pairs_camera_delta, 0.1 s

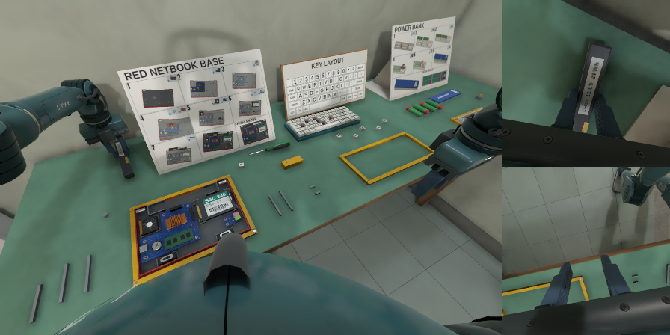R 364 40 406, -1 67 74, -91 30 -28, 43. L -436 -52 661, 0 67 74, 83 -41 38, 25. Base. Head -5 48. Camera 1302, 0 -67 -74

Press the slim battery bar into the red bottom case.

R: position x=+0 y=+0 z=+0 | L: position x=+3 y=-12 z=-27 rotation rx=+0.5 ry=+1.0 rz=+1.1 grip=-25 | base forward=+0 left=+0 turn_left=+0.0
